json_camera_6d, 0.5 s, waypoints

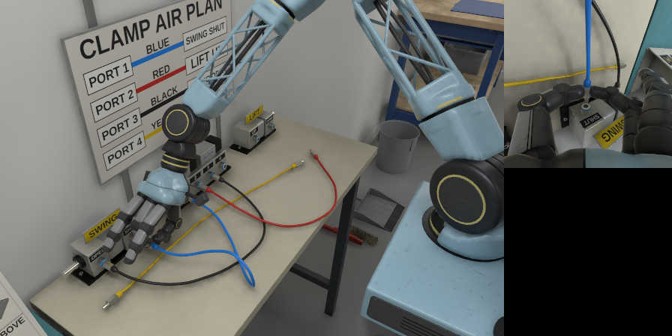R -226 169 935, -30 95 8, -42 -6 -91, 6, tips 0 -17 158, 30 95 176, 0 12 161, -30 95 176. Camera 726, 0 -81 -58
{"arm": {"position": [-0.226, 0.169, 0.935], "rotation": [0.855, 0.308, -0.417, -0.421, -0.057, -0.905], "gripper": 0.006, "thumb": [0.000, -0.017, 0.158], "index": [0.030, 0.095, 0.176], "middle": [0.000, 0.012, 0.161], "ring": [-0.030, 0.095, 0.176]}}

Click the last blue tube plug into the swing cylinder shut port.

{"arm": {"position": [-0.237, 0.167, 0.940], "rotation": [0.854, 0.310, -0.417, -0.421, -0.057, -0.905], "gripper": 0.000, "thumb": [0.000, -0.002, 0.149], "index": [0.030, 0.096, 0.176], "middle": [0.000, -0.012, 0.144], "ring": [-0.030, 0.095, 0.176]}}
